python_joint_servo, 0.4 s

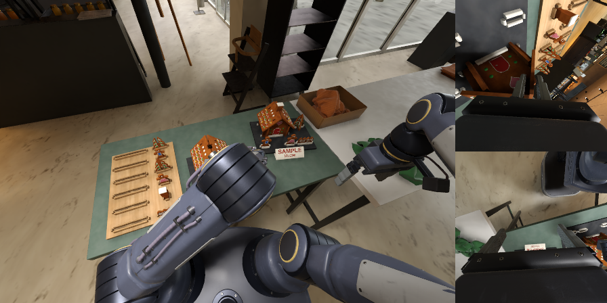R joints 23 -23 -5 114 -20 81 -26, 214 -395 1118, 0 0 -100, 0 100 0, 110. L joints -72 68 -32 97 -39 62 72, 432 17 939, 44 69 -58, -15 69 71, 22. Torso joints 533. Base. Camera 44 -11 1538, 59 -7 -81, -12 -99 0
right.servo_j([0.404, -0.406, -0.084, 1.982, -0.346, 1.406, -0.454])
right.gripper.move(0.110)
left.servo_j([-1.260, 1.187, -0.563, 1.686, -0.680, 1.076, 1.265])
left.gripper.move(0.022)
torso.move(0.533)
base.move(0.000, 0.000, 0.000)

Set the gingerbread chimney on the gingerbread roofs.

right.servo_j([0.404, -0.407, -0.083, 1.983, -0.346, 1.407, -0.453])
left.servo_j([-1.270, 1.178, -0.556, 1.677, -0.671, 1.097, 1.256])
